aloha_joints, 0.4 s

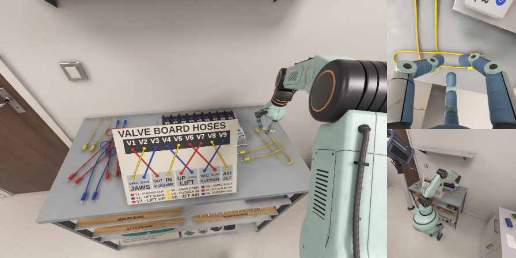R joints 19 36 79 3 57 -8, 543 -190 958, 0 0 -100, 98 -21 0, 28, tips 0 -22 147, 19 11 147, -19 11 146. Torso joints 275. Base. Camera 52 202 1524, 67 -7 -74, -10 -99 0
[0.332, 0.636, 1.373, 0.056, 1.000, -0.144, 0.20, 0.000, -0.022, 0.147, 0.019, 0.011, 0.147, -0.019, 0.011, 0.146, 0.275, 0.000, 0.000, 0.000]

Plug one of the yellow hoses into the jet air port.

[0.320, 0.754, 1.217, 0.050, 1.033, 0.429, 0.19, 0.000, -0.022, 0.147, 0.019, 0.011, 0.147, -0.019, 0.011, 0.147, 0.275, 0.000, 0.000, 0.000]
